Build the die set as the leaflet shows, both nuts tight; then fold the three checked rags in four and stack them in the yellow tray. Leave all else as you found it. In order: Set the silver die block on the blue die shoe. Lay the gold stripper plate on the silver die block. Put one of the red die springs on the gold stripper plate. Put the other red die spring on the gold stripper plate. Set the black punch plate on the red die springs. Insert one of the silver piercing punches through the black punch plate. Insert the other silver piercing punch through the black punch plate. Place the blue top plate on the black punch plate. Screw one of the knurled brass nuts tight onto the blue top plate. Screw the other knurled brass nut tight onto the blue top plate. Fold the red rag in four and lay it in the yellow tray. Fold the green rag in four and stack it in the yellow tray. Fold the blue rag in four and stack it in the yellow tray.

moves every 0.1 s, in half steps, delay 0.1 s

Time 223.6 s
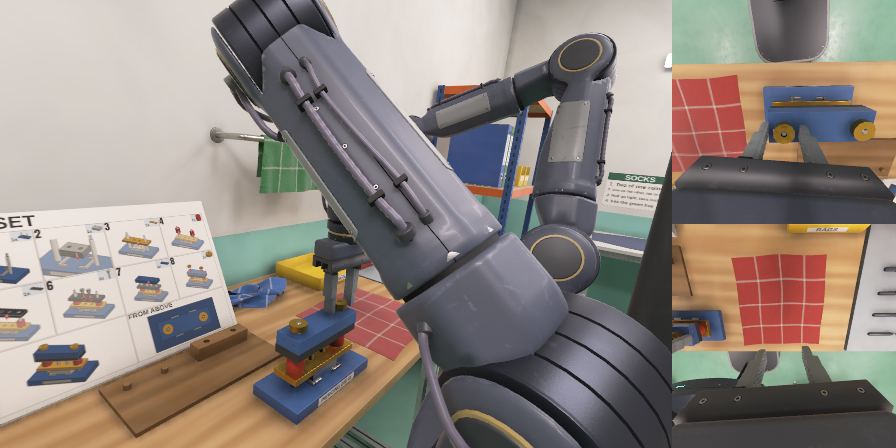C511 R543546448500600500553501585050e603457406 L508572396500600499460499409043e489478329

L502498498500382500500
L500498498500380500500
L500498498500382500500
L502498498500382500500
L500500496500382500500
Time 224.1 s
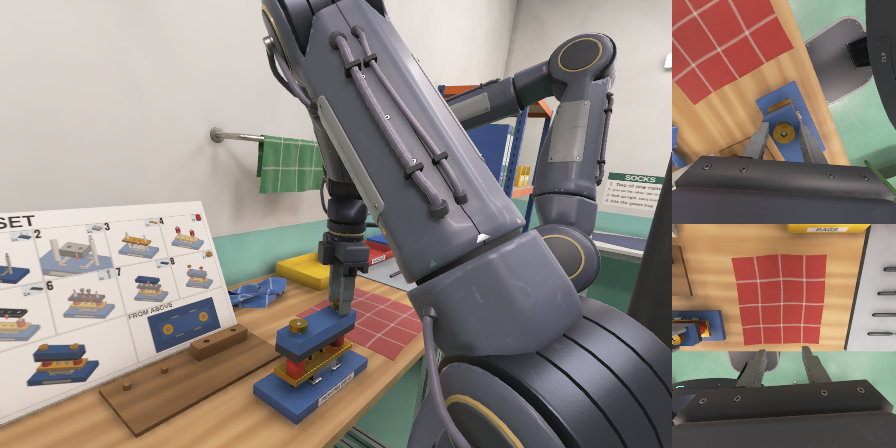C511 R543546448500600500553501585050e603457406 L508571396501600499556499417043e498472330

L500498498500382500500
L502498498500382500500
L502498498500402500500
L500498496500450500500
hold
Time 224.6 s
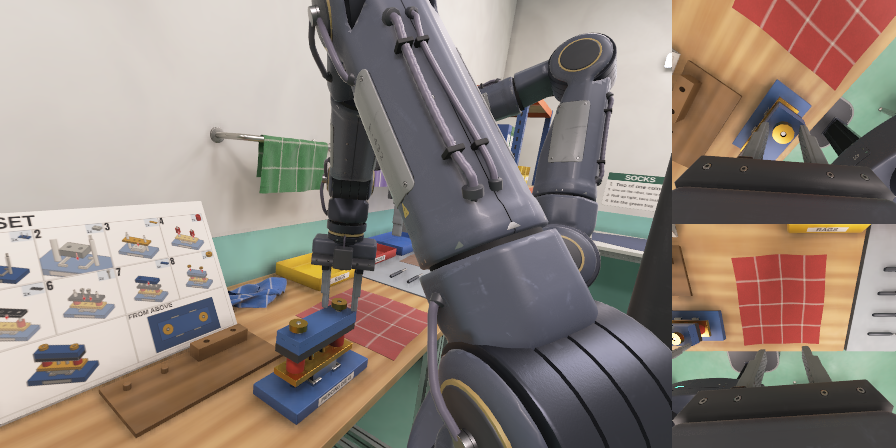C511 R543546448500600500553501585050e603457406 L508571396501600500600499501043e506468331

hold
hold
hold
L500500498500500500496
hold
hold
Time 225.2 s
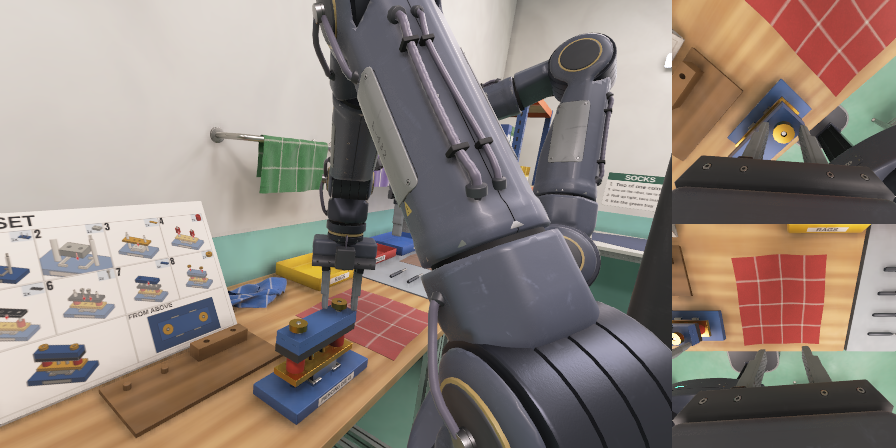C511 R543546448500600500553501585050e603457406 L508572396501600500600499503038e506468331

L500498498500500500496
hold
L502498498500500500496
hold
L500500496500500500496
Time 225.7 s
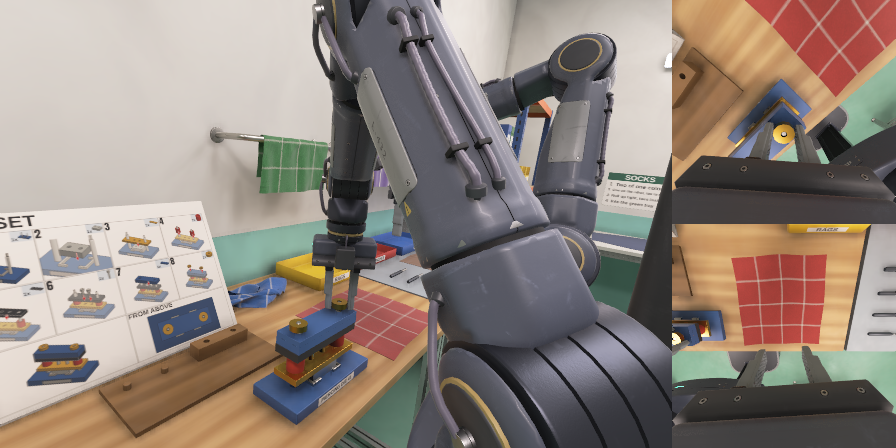C511 R543546448500600500553501585050e603457406 L508571396501600500600499503028e506468331

L500500496
L500500496500500500496
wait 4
L500498498
hold
hold
L500498498500516500500
L502498498500546500500
L502498496500570500500
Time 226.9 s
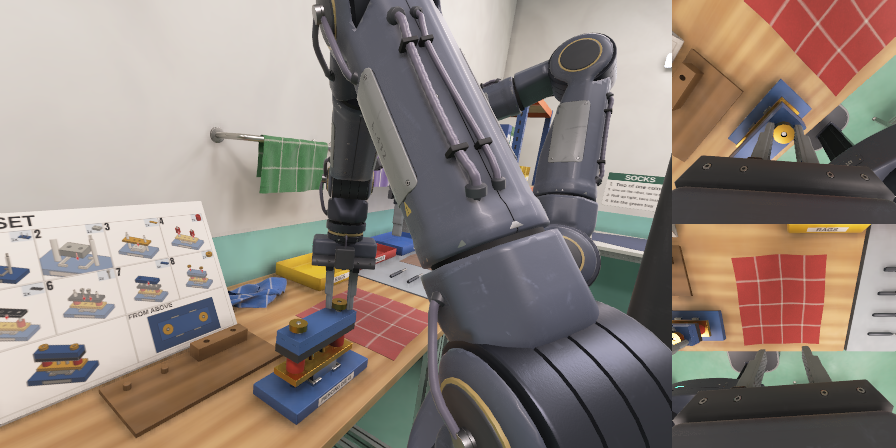C511 R543546448500600500553501585050e603457406 L508571396501600500600499494028e505469331

L502498496500580500500
L502498496500580500500
L500498498502578500500
L500498498500578500500
L500498498500580500500
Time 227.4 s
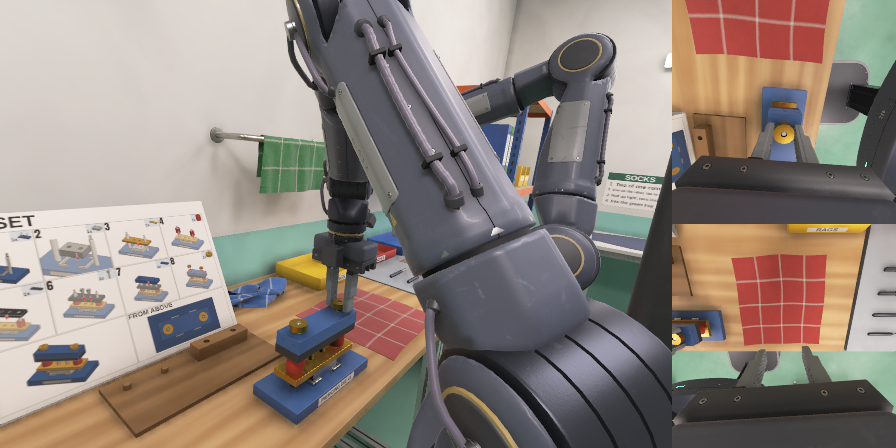C511 R543545448500600500553501585050e603457406 L508571396501600499569499428028e498472330

L500498498502578500500
L500498498500578500500
L500498498500580500500
L500498498500580498500
L500498496500580498500
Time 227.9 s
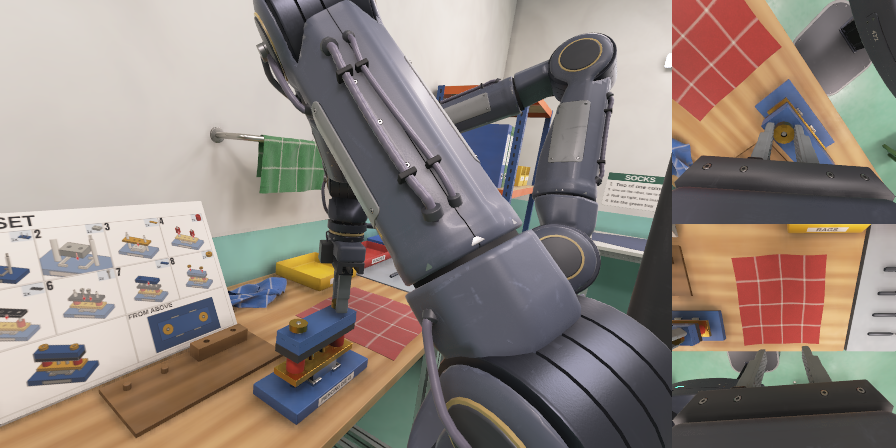C511 R543545448500600500553501585050e603457406 L508571396500600499502499400028e492475329

L500498496502580500500
L500498496502580500500
L500498498500578500500
L500498498500580500500
L500498498500580500500
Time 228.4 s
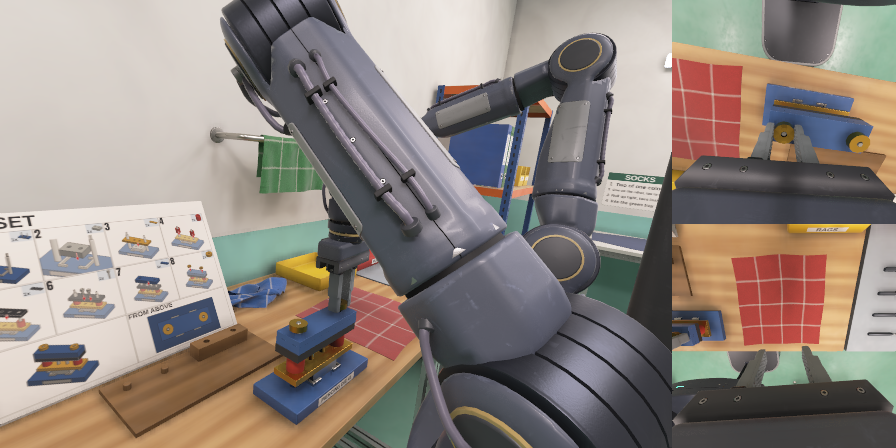C511 R543545448500600500553501585050e603457406 L508572396500600499434499425028e486480329

L500498498500580500500
L500498498500580498500
L500498498500580498500
L500498498500564500500
L500498498502532500500
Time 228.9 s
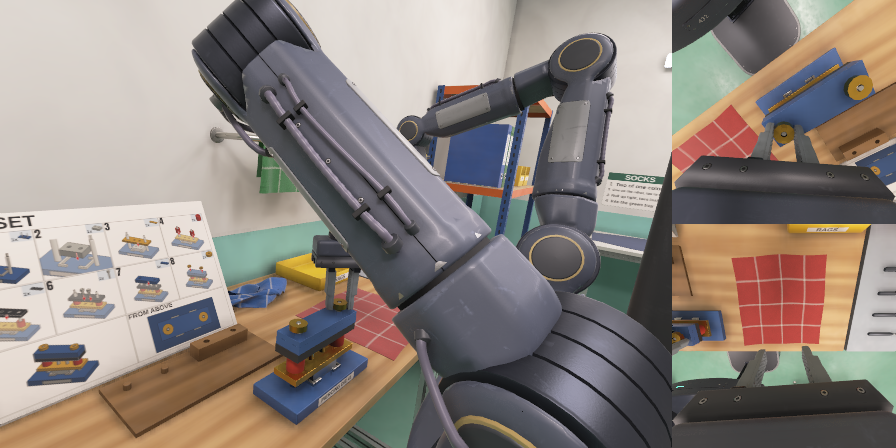C511 R543545448500600500553501585050e603457406 L508572396499600499401499489028e481484328

hold
hold
L500498498500500500515
hold
hold
hold
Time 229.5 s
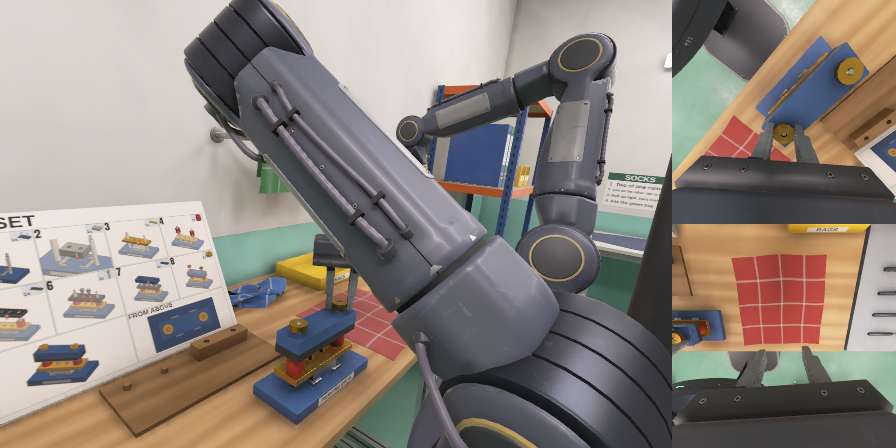C511 R543546448500600500553501585050e603457406 L508571396499600500400499498037e481485328

hold
hold
hold
L502500496500478500500
L502500498500430500500
L502498498500394500500
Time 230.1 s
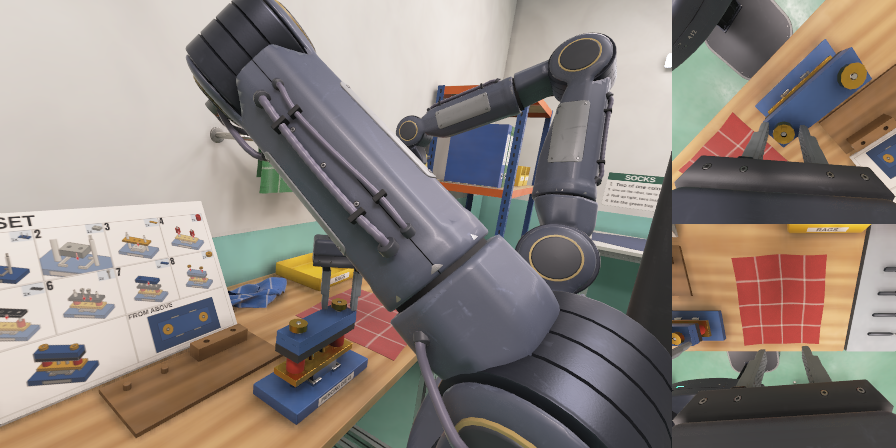C511 R543546448500600500553501585050e603457406 L508572396500600499403499474043e483483328

L500498498500382500500
L500498498500382500500
L500498498500382502500
L500498496500380502500
L502498498500380500500
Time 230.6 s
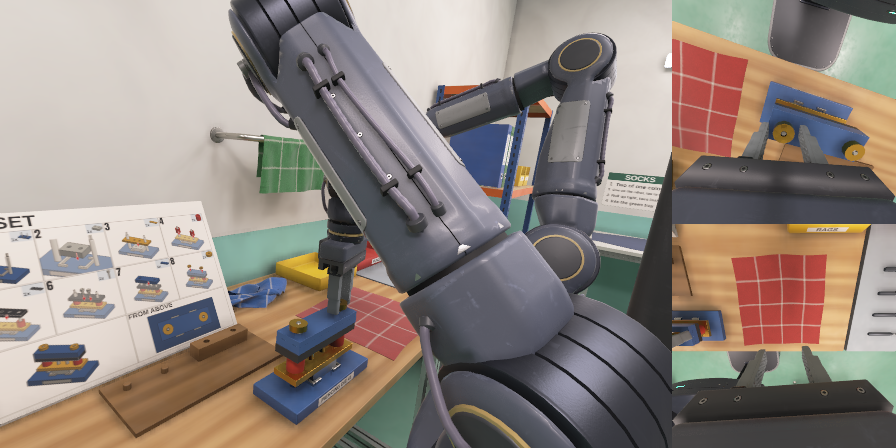C511 R543546448500600500553501585050e603457406 L508572396500600499480499402043e491476329

L502498498500380500500
L500498498500382500500
L500500496500382500500
L500500496500382500500
L502498498500380500500
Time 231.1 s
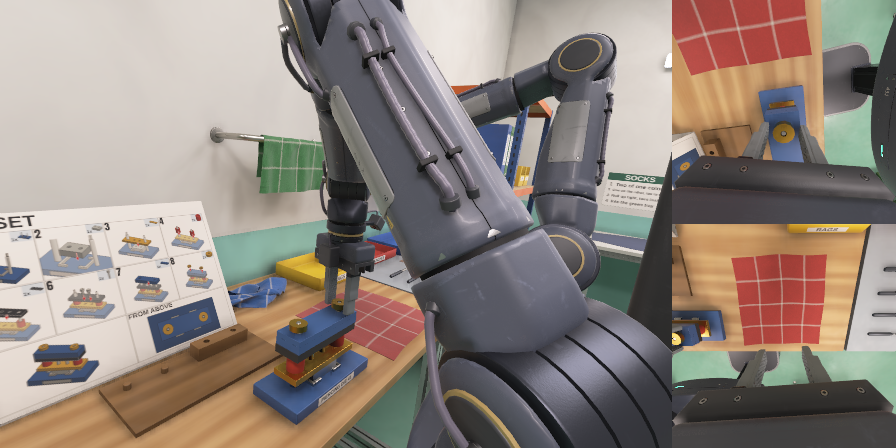C511 R543546448500600500553501585050e603457406 L508572396501600500580499439043e501470330

L502498498500380500500
L500498498500404500500
L498498498500448500500
hold
hold
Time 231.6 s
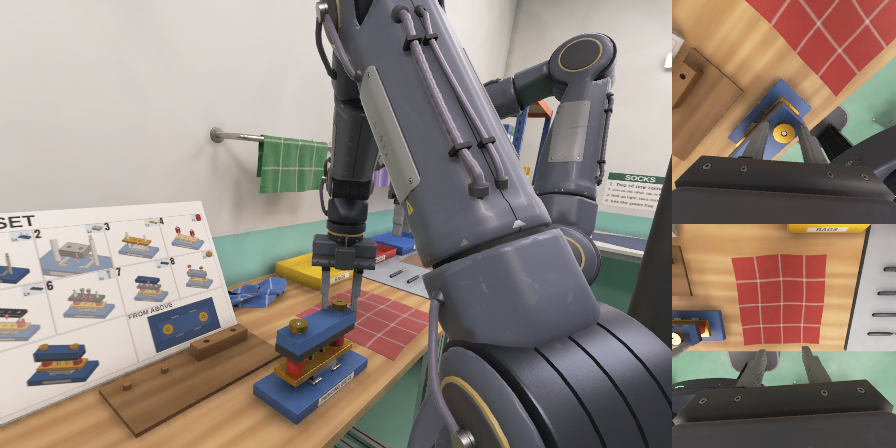C511 R543546448500600500553501585050e603457406 L508572396501600500600499503043e507468331

L502498498
hold
hold
hold
L500500498500500500496
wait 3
L502498496500500500496
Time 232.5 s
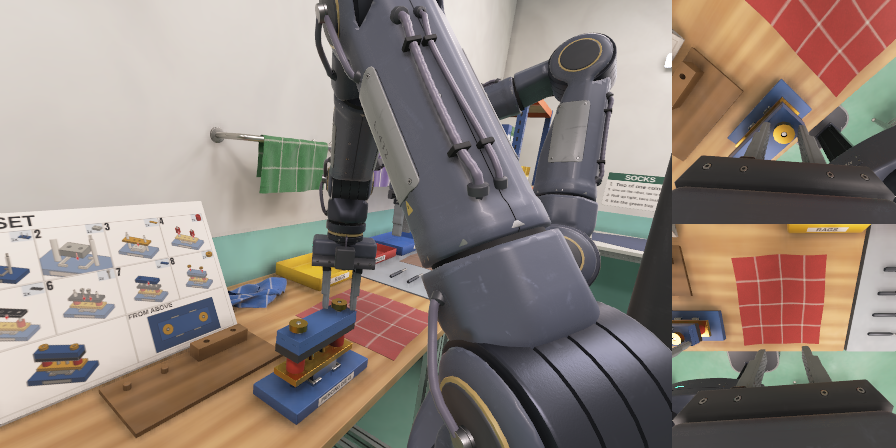C511 R543546448500600500553501585050e603457406 L508572396501600500600499503039e507468332

hold
L500498498500500500496
hold
L500500498500500500496
hold
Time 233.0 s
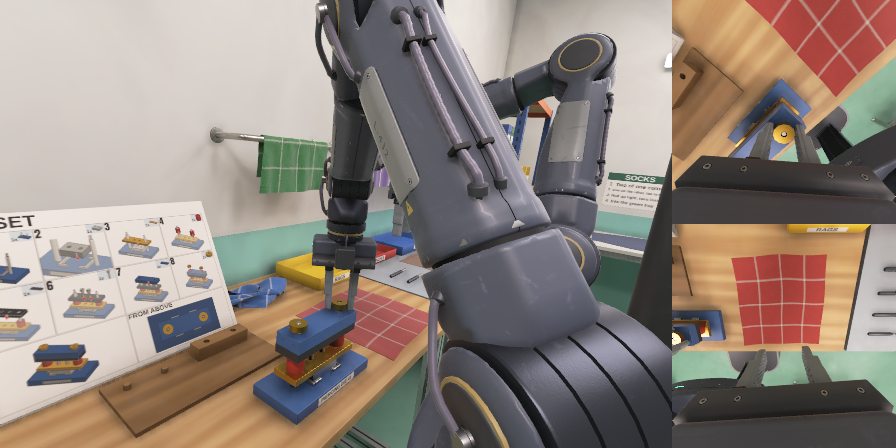C511 R543546448500600500553501585050e603457406 L508571396501600500600499503028e507468332

L500500496500500500496
hold
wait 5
L502498496500516500500
L502498496500546500500
L502498496500570500500
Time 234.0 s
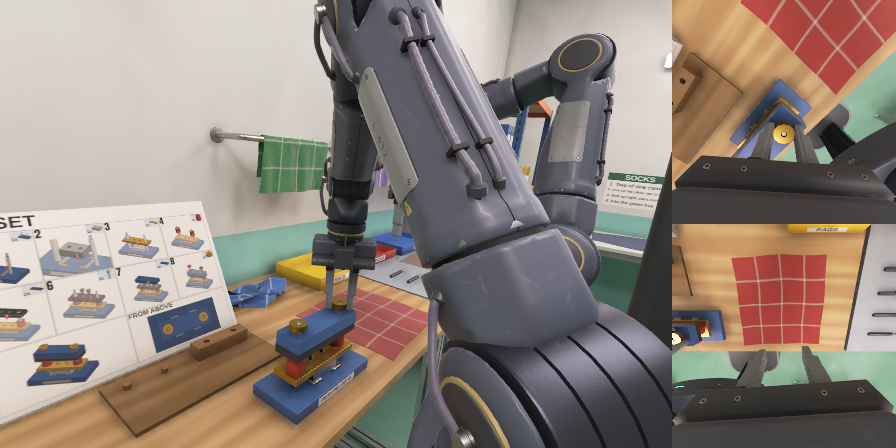C511 R543546448500600499553501585050e603457406 L508571396501600500599499487028e506468331

L502498498500580500500
L500498498500582500500
L500498498502580500500
L500498498502580500500
L500498498500580500500
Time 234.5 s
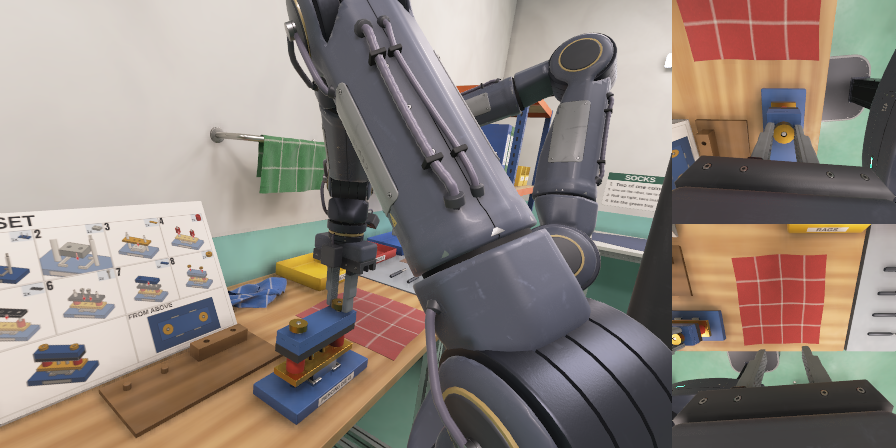C511 R543545448500600500553501585050e603457406 L508572396500600499564499423028e499471330

L500498498500580500500
L500498498500578500500
L500498498500578500500
L500498498500578500500
L500498498500580500500
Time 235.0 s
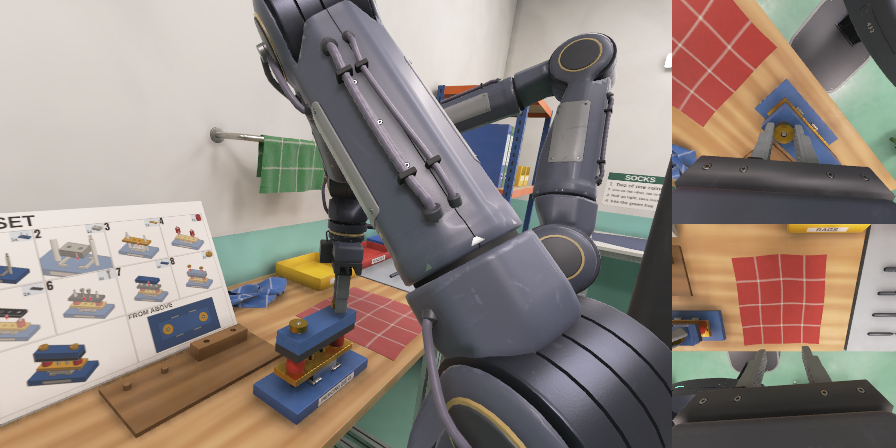C511 R543545448500600500553501585050e603457406 L508572396500600499495499400028e493475330

L500498498500580498500
L500498498500580498500
L500498496500578500500
L500498498502578500500
L500498498502578500500
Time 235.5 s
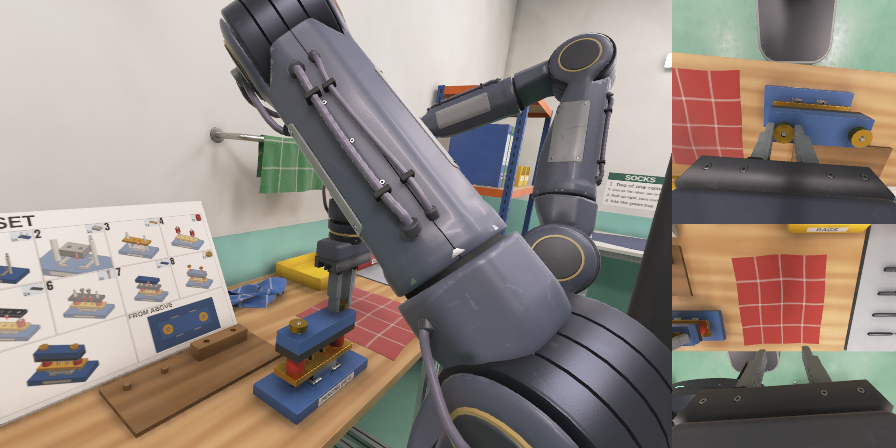C511 R543546448500600500553501585050e603457406 L508572396500600499428499431028e486479329

L500498498500578500500
L500498498500580500500
L500498498500580500500
L500498498500566500500
L500498498502534500500
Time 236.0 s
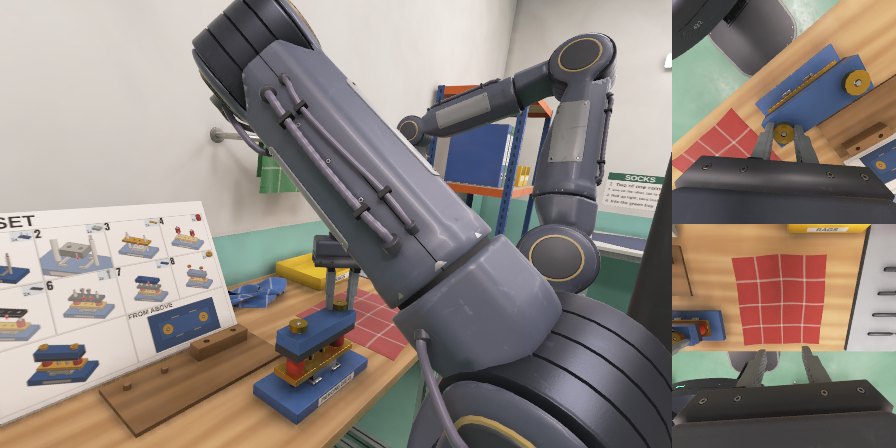C511 R543545448500600500553501585050e603457406 L508572396499600499400499494028e482484328

hold
hold
L500498498500500500515
hold
hold
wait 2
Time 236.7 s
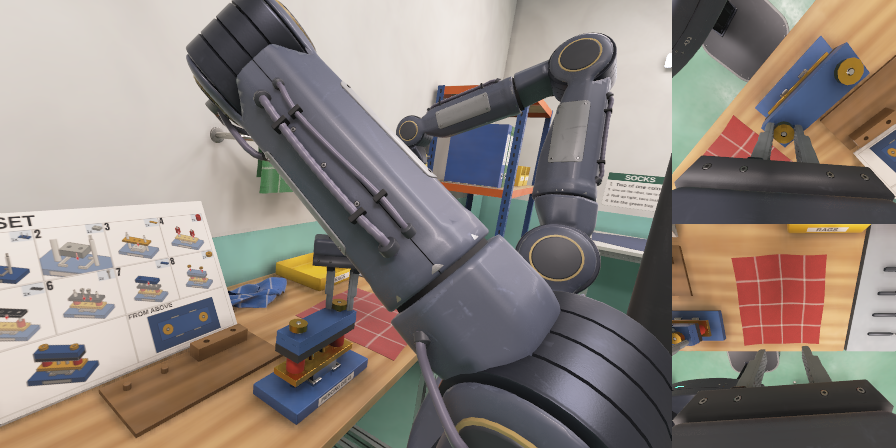C511 R543546448500600500553501585050e603457406 L508572396499600500400499498039e481484328

hold
hold
hold
L502500496500478500500
L502500498500430500500
L500498498500394500500
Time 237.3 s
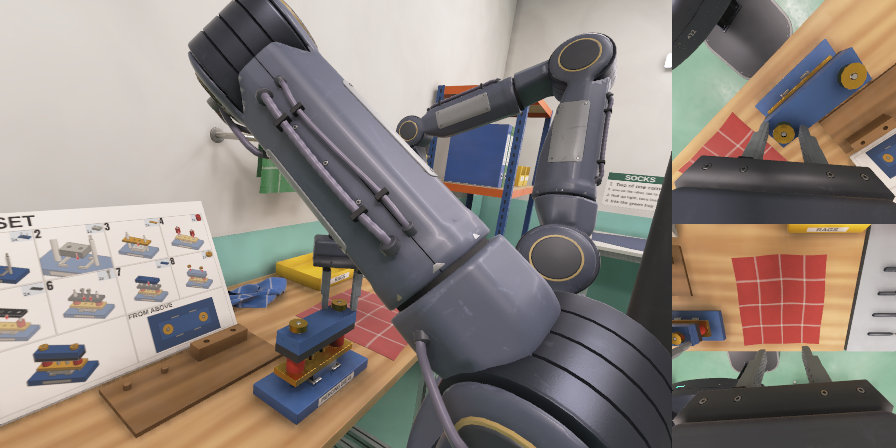C511 R543546448500600500553501585050e603457406 L508572396499600500403499475043e483483328

L500498498500380500500
L500498498500380502500
L502498498500382502500
L502498498500382500500
L500500496500384500500
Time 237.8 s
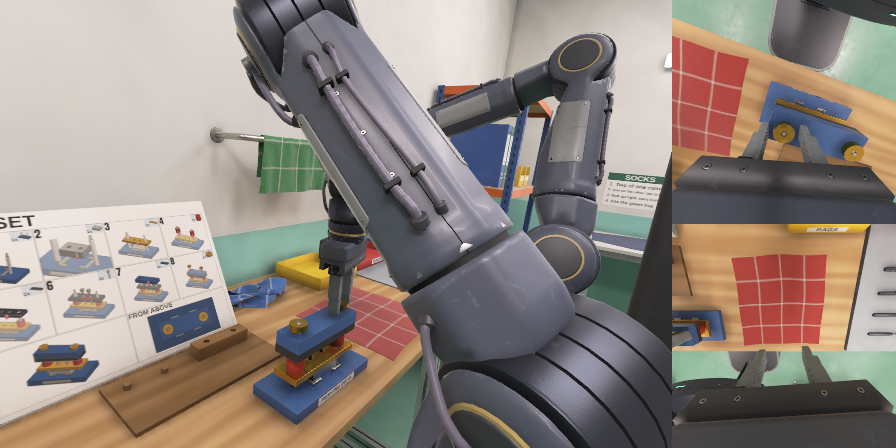C511 R543546448500600500553501585050e603457406 L508572396500600499480499402043e492476329

L500498498500380500500
L500498498500382500500
L502498498500378500500
L500498496500380500500
L500498498500380500500
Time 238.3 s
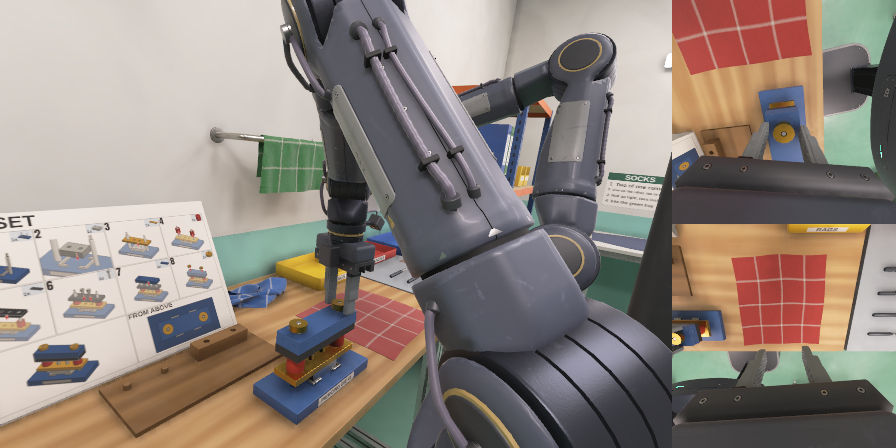C511 R543546448500600500553501585050e603457406 L508572396501600500580499441043e501470331

L502500498500382500500
L502498498500402502500
L500498496500452500500
L500498498500488500500
hold
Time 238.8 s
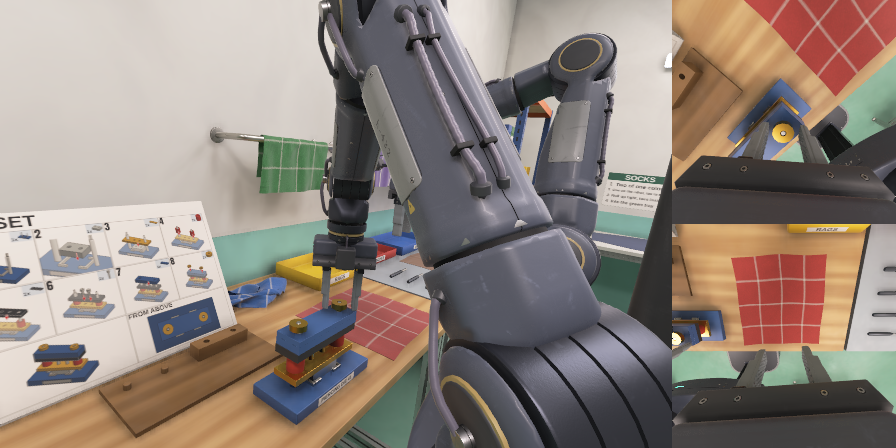C511 R543546448500600500553501585050e603457406 L508572396501600500600499503043e507468332

L500500498500500500500
hold
hold
hold
L500498498500500500496
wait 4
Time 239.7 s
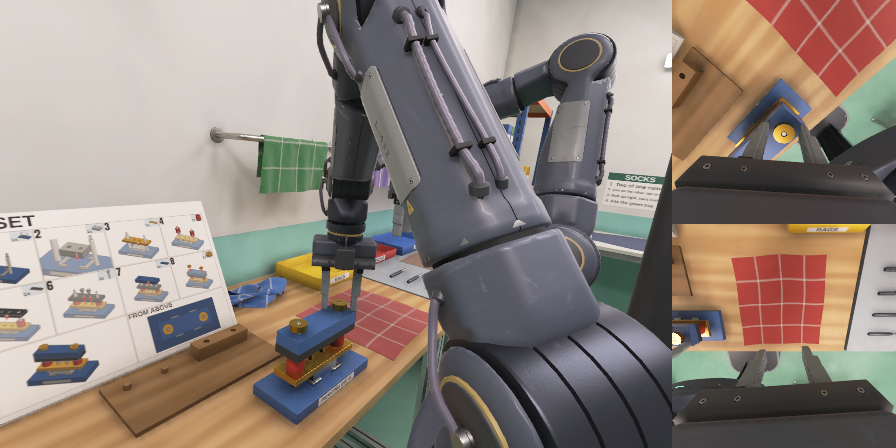C511 R543546448500600500553501585050e603457406 L508572396501600500600499503039e507468332

L502498496500500500496
hold
L500498498500500500496
hold
L500500498500500500496
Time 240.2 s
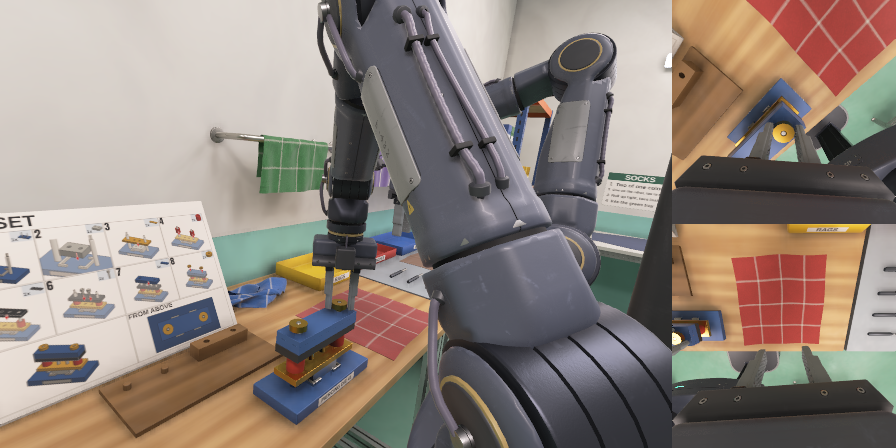C511 R543546448500600500553501585050e603457406 L508571396501600500600499503031e507468332

hold
L500500496502500500496
hold
hold
hold
